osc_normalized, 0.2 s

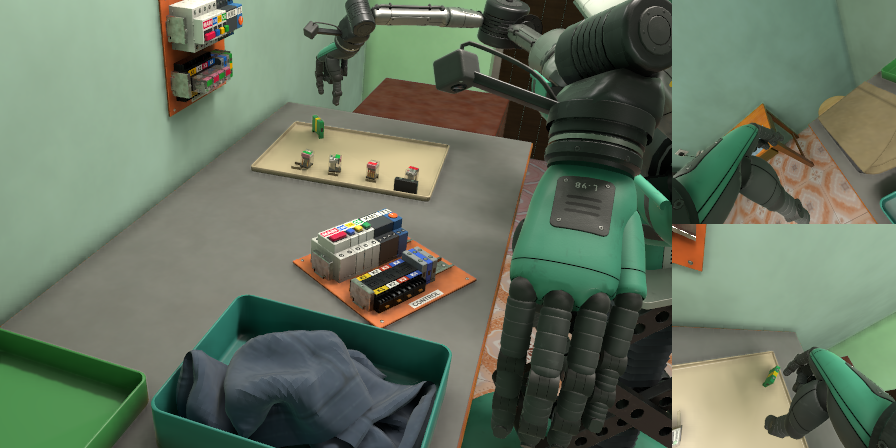R 518 -529 134, 0 1 -100, 36 -93 -1, 42, tips 15 7 124, 15 86 126, 6 44 74, -10 40 66, -22 39 60. L 471 577 326, -1 1 -100, -42 -91 -1, 96, tips 15 12 123, 21 -106 124, 4 -106 125, -13 -107 122, -28 -104 102. Base. Camera 641 903 628, -9 -86 -50, -100 8 4

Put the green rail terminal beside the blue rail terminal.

[0.066, -0.288, -0.111, 0.004, 0.007, -0.032, 0.12, 0.000, 0.000, 0.000, 0.000, 0.000, 0.000, 0.000, 0.000, 0.000, 0.000, 0.000, 0.000, 0.000, 0.000, 0.000, 0.000, 0.000, 0.000, 0.000, 0.000, 0.000, -1.00, 0.000, 0.000, 0.000, 0.000, 0.000, 0.000, 0.000, 0.000, 0.000, 0.000, 0.000, 0.000, 0.000, 0.000, 0.000, 0.000, 0.000, 0.000]
